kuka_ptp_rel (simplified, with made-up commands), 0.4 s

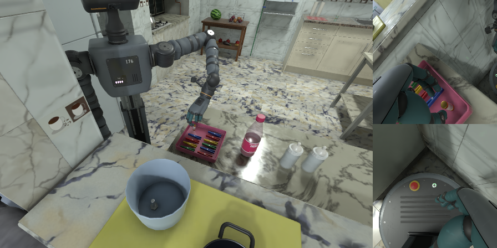R joints -12 4 -21 32 66 -17 -5, 75 -62 482, -42 62 -66, 68 -26 -68, 96, tips 15 -12 123, 21 106 124, 4 106 125, -13 107 122, -28 104 102. L joints 68 112 -98 132 113 -39 -64, 236 276 908, 0 0 -100, -47 88 0, 32, tips 15 -23 124, 23 -70 125, 7 -70 125, -10 -40 66, -21 -39 59. Torso joints 753. Camera 838 -12 1487, -69 28 -67, 36 93 2

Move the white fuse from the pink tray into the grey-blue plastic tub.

R: PTP_REL {A1 0.00, A2 0.01, A3 0.01, A4 -0.01, A5 0.05, A6 -0.01, A7 -0.06}
L: PTP_REL {A1 -1.69, A2 -3.76, A3 -4.77, A4 -3.15, A5 -0.64, A6 5.42, A7 -3.06}
